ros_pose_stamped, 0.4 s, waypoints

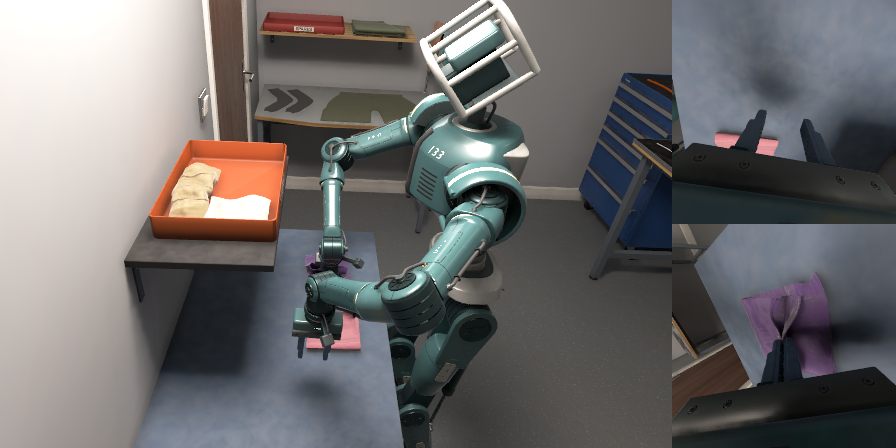R 340 -139 47, 0 -60 -80, 0 80 -60, 3. L 382 275 118, 7 1 -100, 100 -1 7, 49. Base. Camera 389 1068 1028, -4 -83 -56, -100 1 6
right_pose: {position: {x: 0.3401, y: -0.1390, z: 0.0474}, orientation: {x: -0.002, y: -0.948, z: 0.317, w: 0.000}}
right_gripper: {position: 0.0026}
left_pose: {position: {x: 0.3823, y: 0.2747, z: 0.1182}, orientation: {x: 0.709, y: 0.704, z: 0.030, w: 0.021}}
left_gripper: {position: 0.0486}
base: {forward: 0.0000, left: 0.0000, turn_left: 0.000}

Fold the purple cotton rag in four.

right_pose: {position: {x: 0.3410, y: -0.1265, z: 0.0322}, orientation: {x: -0.002, y: -0.947, z: 0.321, w: 0.000}}
right_gripper: {position: 0.0000}
left_pose: {position: {x: 0.3823, y: 0.2748, z: 0.1181}, orientation: {x: 0.709, y: 0.704, z: 0.029, w: 0.021}}
